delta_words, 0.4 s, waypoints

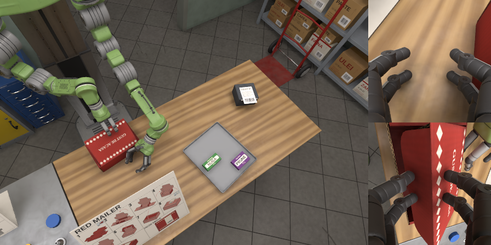R -318 1014 491, 22 93 -29, 57 -36 -74, 39, tips 18 -28 147, 18 27 147, -18 26 146, -18 -27 147. L -203 1124 344, -49 62 -61, -78 0 62, 54, tips 18 35 146, 18 -35 147, -18 -34 146, -18 35 147. Base. Camera 2009, 4 88 47, 100 -4 0

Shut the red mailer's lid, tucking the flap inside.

R left 8 down 26 away 11 tipnear 4 tipright 3 close 16t500503499i500498499m500497500r500505499 L right 1 down 1 near 1 open 1t500500500i500500500m500500500r500501500 B500500500
